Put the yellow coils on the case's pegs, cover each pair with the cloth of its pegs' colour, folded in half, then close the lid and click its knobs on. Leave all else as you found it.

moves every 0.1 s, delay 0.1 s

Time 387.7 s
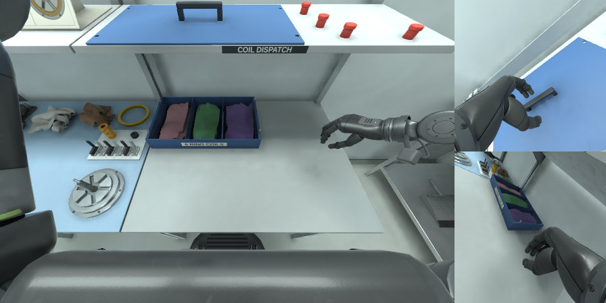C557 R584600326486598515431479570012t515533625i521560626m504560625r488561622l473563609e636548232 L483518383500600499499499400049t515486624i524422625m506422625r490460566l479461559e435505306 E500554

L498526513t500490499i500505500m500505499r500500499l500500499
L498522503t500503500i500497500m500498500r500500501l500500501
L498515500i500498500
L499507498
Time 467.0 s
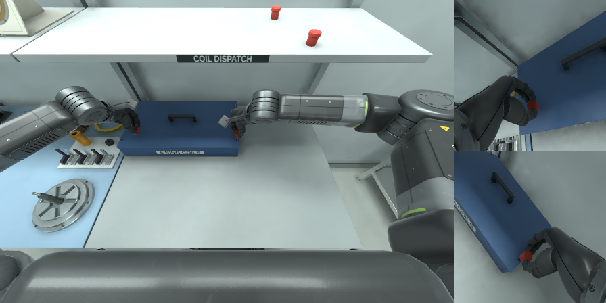C557 R511612349500600500463500593019t515530624i523564625m506564625r490543556l478542551e596555306 L410611354500600500520500402017t514469624i524439625m506436625r490457556l478458551e368561265 E500554

L493499518500499499500
L487499531500498499500
R501500500500500501500 L483500540500498499500
L481499545500498498500
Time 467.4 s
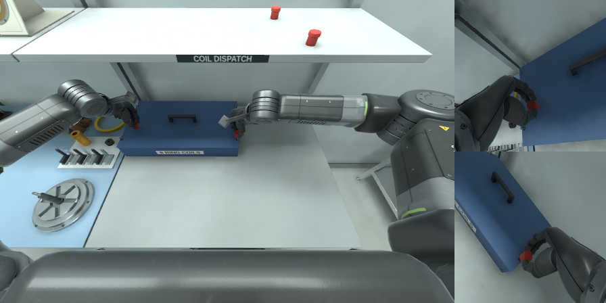C557 R510612349500600500463500593019t515530624i523564625m506564625r490543556l478542551e597555306 L405611365501600499522499402017t514469624i524439625m506436625r490457556l478458551e371563272 E500554

R502500499 L481498546501498498500t502479492i498508497m500513494
R502500499501500501500 L481498545501498499500t503476491i498509497m500514493
L480499545501498499500t503473489i498510496m500516492
R501500499 L480499545500498499500t503472488i498511496m500517492
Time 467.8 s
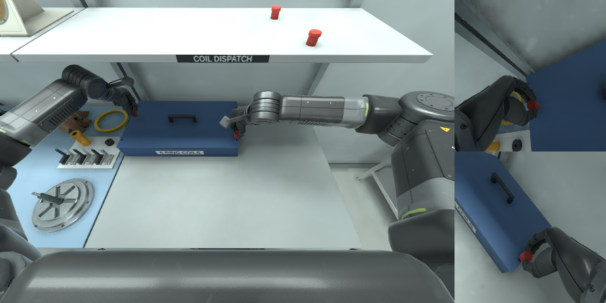C557 R511613349499600501463499593019t515530624i523564625m506564625r490543556l478542551e597556306 L398611383504600499524498403016t515469624i524439625m506437625r490457556l478458551e378566284 E500554

R501500499500500501500 L481499544501498499500t503471488i498512496
L486499539501498499500
L490501532t502473489
R501499499 L496501524t502474489i497510496m499516492
